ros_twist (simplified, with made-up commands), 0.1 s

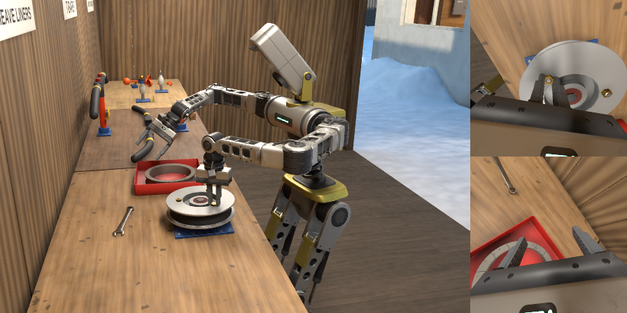R 541 -330 170, 71 5 -71, 58 -61 54, 90. L 456 120 108, 0 -1 -100, 73 -68 0, 16. Base. Camera 1026 1362 753, -44 -84 -33, -89 46 0

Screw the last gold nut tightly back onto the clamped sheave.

right_twist: {linear: {x: 0.000, y: 0.000, z: 0.000}, angular: {x: 0.00, y: 0.00, z: 0.00}}
right_gripper: {position: 0.090}
left_twist: {linear: {x: 0.005, y: -0.003, z: -0.001}, angular: {x: 0.01, y: 0.00, z: -2.11}}
left_gripper: {position: 0.008}
cmd_vel: {linear: {x: 0.000, y: 0.000}, angular: {z: 0.00}}
